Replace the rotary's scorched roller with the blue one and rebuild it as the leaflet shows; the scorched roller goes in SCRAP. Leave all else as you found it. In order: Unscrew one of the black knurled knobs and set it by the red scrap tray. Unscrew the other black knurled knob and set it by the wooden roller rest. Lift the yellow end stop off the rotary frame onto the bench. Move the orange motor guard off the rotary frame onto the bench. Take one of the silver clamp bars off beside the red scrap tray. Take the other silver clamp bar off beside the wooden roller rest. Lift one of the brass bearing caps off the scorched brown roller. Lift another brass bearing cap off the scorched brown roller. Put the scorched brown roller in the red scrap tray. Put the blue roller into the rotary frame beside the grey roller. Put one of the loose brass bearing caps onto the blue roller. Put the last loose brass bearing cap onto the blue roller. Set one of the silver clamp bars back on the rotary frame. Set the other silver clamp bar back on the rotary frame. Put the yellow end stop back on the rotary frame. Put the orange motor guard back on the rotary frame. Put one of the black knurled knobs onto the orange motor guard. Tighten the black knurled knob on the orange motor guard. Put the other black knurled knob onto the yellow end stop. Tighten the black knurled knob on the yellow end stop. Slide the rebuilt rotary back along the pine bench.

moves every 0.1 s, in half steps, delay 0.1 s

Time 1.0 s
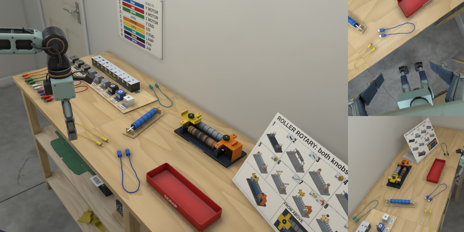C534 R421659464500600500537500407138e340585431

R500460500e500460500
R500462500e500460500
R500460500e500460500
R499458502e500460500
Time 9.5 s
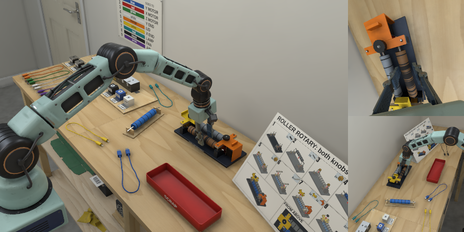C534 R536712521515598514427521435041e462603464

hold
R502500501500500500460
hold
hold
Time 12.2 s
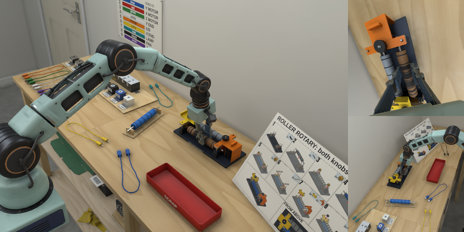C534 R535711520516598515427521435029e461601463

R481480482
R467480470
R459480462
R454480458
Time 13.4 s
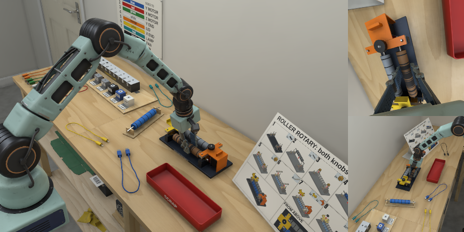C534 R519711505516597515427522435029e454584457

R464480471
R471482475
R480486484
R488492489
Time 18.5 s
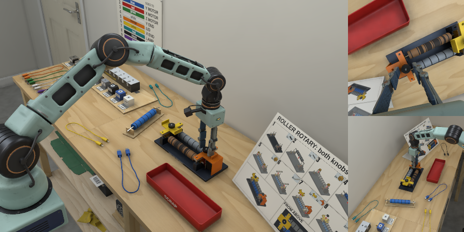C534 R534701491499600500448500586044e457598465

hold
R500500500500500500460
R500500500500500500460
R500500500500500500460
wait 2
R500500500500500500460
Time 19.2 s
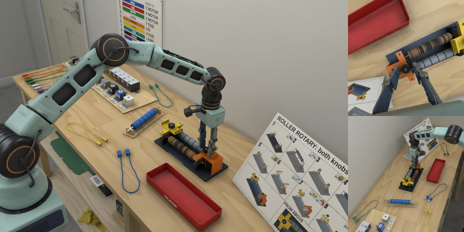C534 R534701491499600500448500586044e457597465

R500500500500500500466
hold
hold
hold
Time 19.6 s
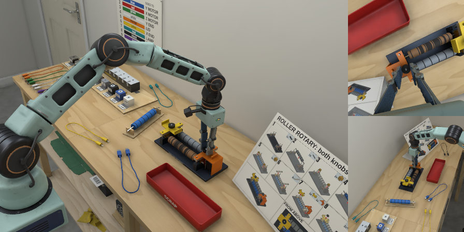C534 R534701491499600500448500586026e457598465

hold
hold
hold
R500500500500454500500
R500500500500408500500
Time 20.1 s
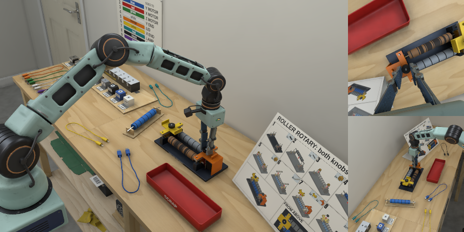C534 R534701491499600500445500583026e457598465

R500500500500390500500
R500500500500390500500
R500500500500388500500
R498500499500388500500
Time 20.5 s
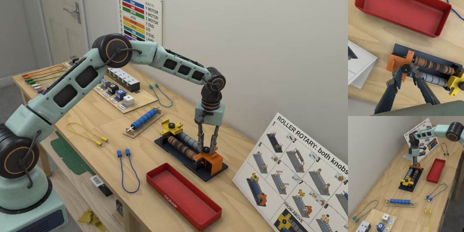C534 R534701491500600500404500527026e460595461

R499500497500390500500
R501500498499390502500
R501500498499392502500
R501500498501390503500
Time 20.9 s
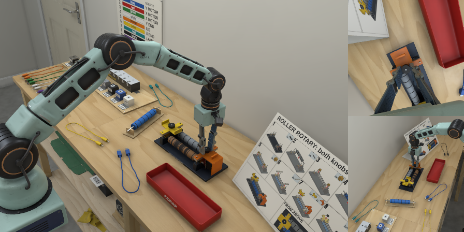C534 R534701491500600500416500446026e463593456

R501500498499388502500
R501500498499390502500
R501502498500392500500
R502502497500390500500
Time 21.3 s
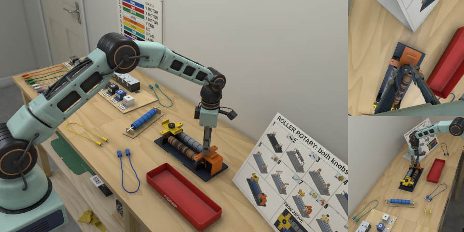C534 R534701491500600500483500401026e466592451

R502502497499388502500
R503502499499390502500
R503502499500390500500e521504470
R503502499500390500500
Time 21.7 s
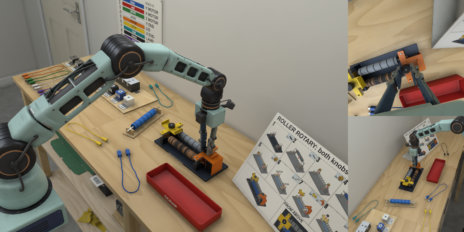C534 R534700491500600500569500428026e470592446

R503502499500390500500
R503502499500390500500
R503502499500388500500
R503502499500390500500
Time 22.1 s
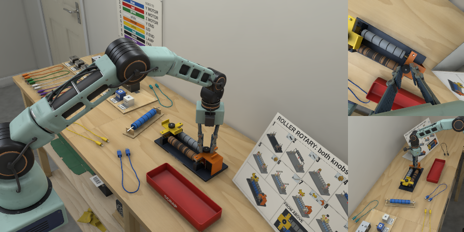C534 R534700491500600500600500493026e473593440

R503502499500390500500
R503502499500392500500
R502502501500390500500
R500502500499390502500
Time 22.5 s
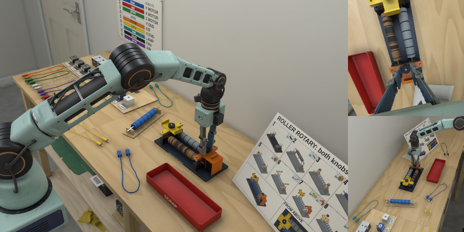C534 R534700491500600501565499576026e477594435

R500504500499390502500
R500504500499390502500
R500504500500390500500
R500504500500394500500
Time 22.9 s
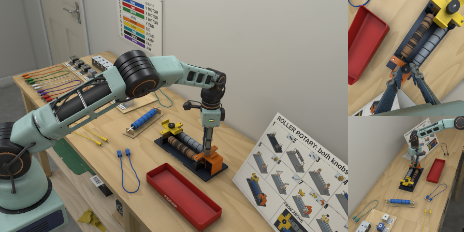C534 R534700491500600500486500599026e480597431

R500504500499410502500
R500504500499430502511
R500504500500462500500
hold
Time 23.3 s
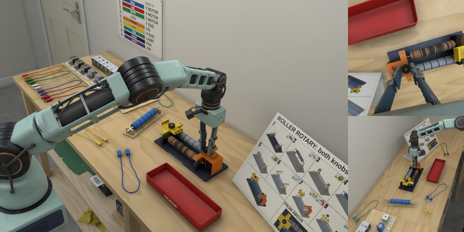C534 R534700491500600500432500573033e482599428

hold
hold
hold
R498500499500546500500
R500500500500592500500e493492510
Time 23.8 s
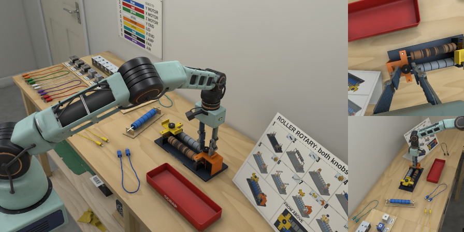C534 R534701491500600500431500572037e482599427

R501498503500610500500
R502500501500610500500
R500500500500610500500
R500500500500610500500
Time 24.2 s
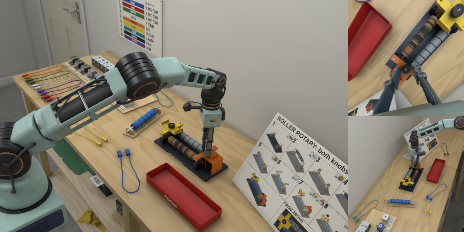C534 R534701491500600500499500600037e480597431

R501500498500612500500
R501500498500610500500
R500498500500610500500
R500498500500610500500
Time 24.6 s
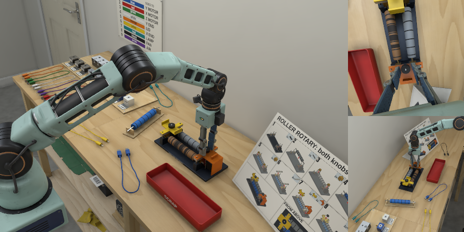C534 R534701491500600501566500575037e477595435

R500500500500610500500
R500500500500610500500
R500500500498610499500
R500500500498610499500
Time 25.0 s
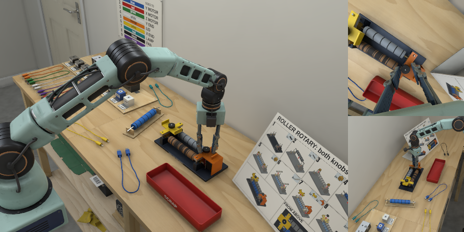C534 R534701491500600501600500501037e473593440

R500500500500610500500
R498500499500610500500
R498500499500610500500
R500498500500610500500
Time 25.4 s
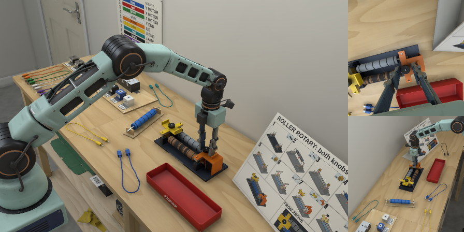C534 R534701491500600500560500420037e470592445

R500498500500610500500
R500500500500608500500
R500502500500608500500
R500500500500610500500
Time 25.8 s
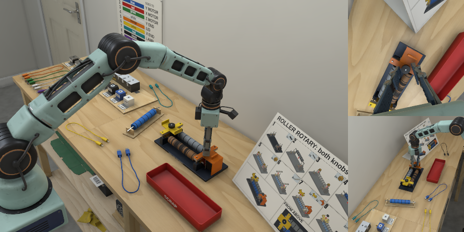C534 R534700491500600500491500400037e466592451

R499500502498610499500
R497500501498610499500
R499500502500610500500
R500500500500610500500
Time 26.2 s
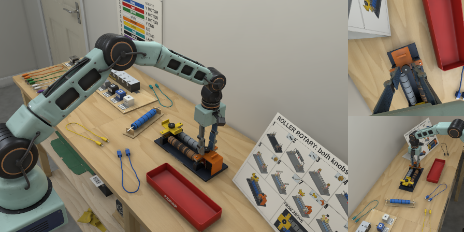C534 R534701491500600500420500440037e463593456

R500500500500608500500
R500500500500610500500
R500500500498610499500
R501500503498606499500
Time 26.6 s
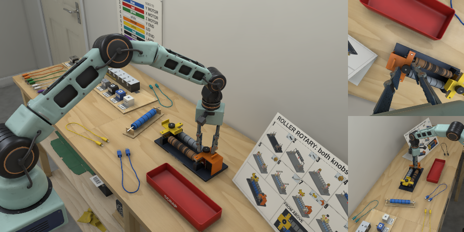C534 R534700491499600500404499529037e460595461

R501500503501590498500
R500500500500568500500
R499500497500538500500
hold
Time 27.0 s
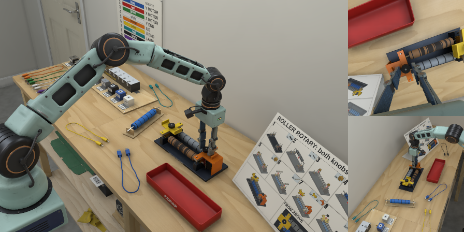C534 R534700491499600500444499583037e458597465

hold
R500500500500500500463
hold
hold
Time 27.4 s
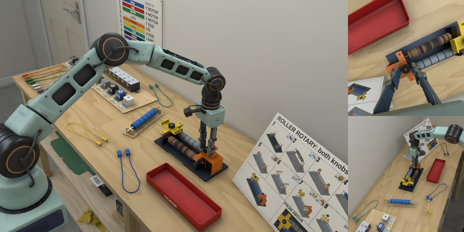C534 R534701491500600501449499586037e457597465

hold
hold
hold
hold
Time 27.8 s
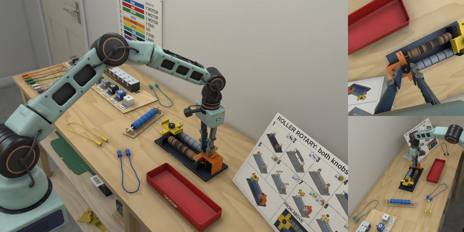C534 R534701491500600501449499586026e458597465

hold
R500498500500452500500
R500498500500406500500
R500500500500392500500
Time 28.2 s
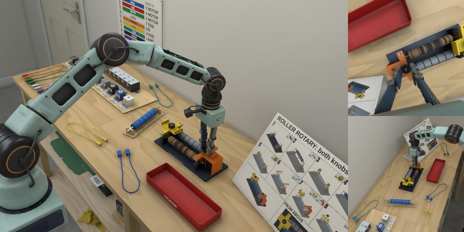C534 R534701491500600501437499578026e458596464

R500500500500390500500
R500500500500388500500
R500500500500390500500
R500500500500390500500
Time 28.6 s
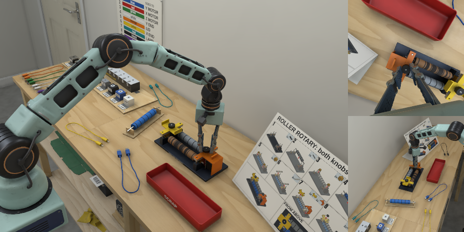C534 R534701491500600500400500506026e461594459

R501500498500390500500
R501500498500390500500
R501500498500390500500
R501500498500390500500
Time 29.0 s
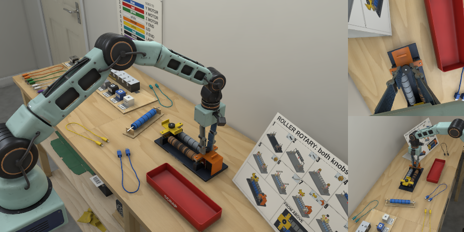C534 R534700491500600500422500438026e464592455

R501500498499390502500
R501500498499390502500
R501500498500388500500
R501500498500390500500
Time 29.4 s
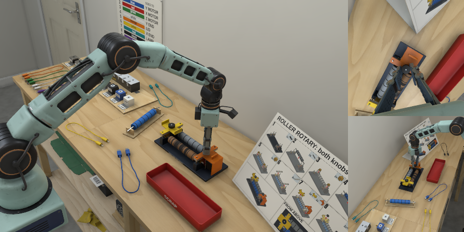C534 R534700491500600500493500400026e467591449

R501500498499390502500
R503502499499390502500
R503502499500390500500
R503502499500390500500
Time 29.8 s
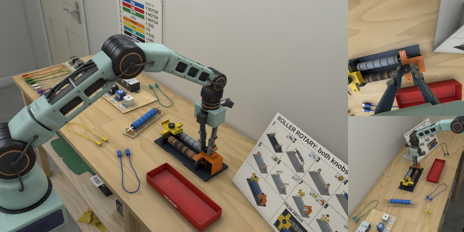C534 R534700491500600500577501436026e471592444

R503502499500388500500
R503502499500390500500e519508469
R503502499500390500500
R503502499502390501500
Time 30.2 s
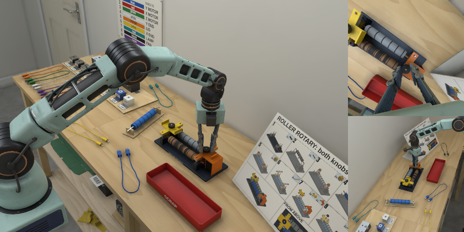C534 R534700491500600500600500504026e474593439

R503502499502390501500
R502502501500390500500
R500502500500390500500
R500502500500390500500
